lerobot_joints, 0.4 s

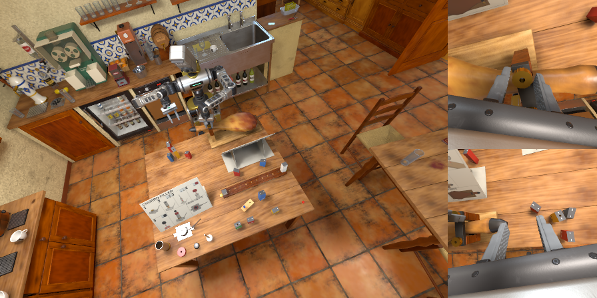R joints 114 65 -80 120 -88 92 47, 429 -249 410, 49 7 -87, 14 -99 0, 45. L joints 95 6 -86 73 -86 96 42, 477 -20 271, 0 0 -100, -42 -91 0, 38. Torso joints 485. Base. Camera 1491 -58 1421, -55 6 -83, 31 94 -14
{"right_j1.pos": 113.5, "right_j2.pos": 65.4, "right_j3.pos": -80.1, "right_j4.pos": 119.7, "right_j5.pos": -87.6, "right_j6.pos": 91.8, "right_j7.pos": 47.4, "right_grip.pos": 41, "left_j1.pos": 95.5, "left_j2.pos": 6.4, "left_j3.pos": -85.9, "left_j4.pos": 72.9, "left_j5.pos": -86.0, "left_j6.pos": 96.0, "left_j7.pos": 41.8, "left_grip.pos": 35, "t1.pos": 484.7, "forward.pos": 0.0, "left.pos": 0.0, "turn_left.pos": 0.0}

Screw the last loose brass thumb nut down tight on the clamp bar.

{"right_j1.pos": 113.5, "right_j2.pos": 65.4, "right_j3.pos": -80.1, "right_j4.pos": 119.7, "right_j5.pos": -87.6, "right_j6.pos": 91.8, "right_j7.pos": 47.4, "right_grip.pos": 41, "left_j1.pos": 96.2, "left_j2.pos": 6.4, "left_j3.pos": -86.9, "left_j4.pos": 72.8, "left_j5.pos": -85.1, "left_j6.pos": 95.3, "left_j7.pos": 91.0, "left_grip.pos": 35, "t1.pos": 484.7, "forward.pos": -0.1, "left.pos": 0.0, "turn_left.pos": 0.0}
